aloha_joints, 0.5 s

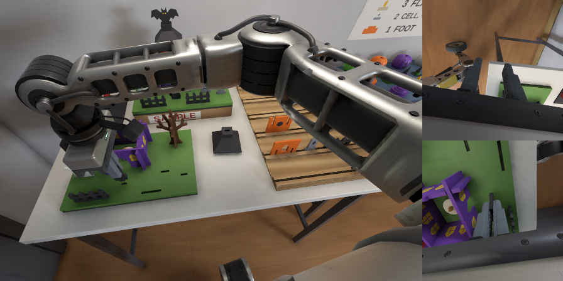R joints 86 -5 -92 81 -93 88 5, 379 110 77, 0 0 -100, -99 15 0, 5. L joints 117 89 -105 118 95 -100 -76, 331 401 167, 0 0 -100, 97 -26 0, 34. Torso joints 346. Base. Head -17 50. Camera 114 -22 434, 61 -19 -77, -29 -96 0
[2.035, 1.558, -1.839, 2.057, 1.663, -1.742, -1.326, 0.31, 1.504, -0.089, -1.607, 1.422, -1.628, 1.536, 0.095, 0.04, 0.346, 0.000, 0.000, 0.000, -0.296, 0.874]

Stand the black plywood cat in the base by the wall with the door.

[2.035, 1.558, -1.839, 2.056, 1.664, -1.741, -1.327, 0.31, 1.493, -0.098, -1.616, 1.407, -1.641, 1.522, 0.087, 0.00, 0.346, 0.000, 0.000, 0.000, -0.296, 0.873]
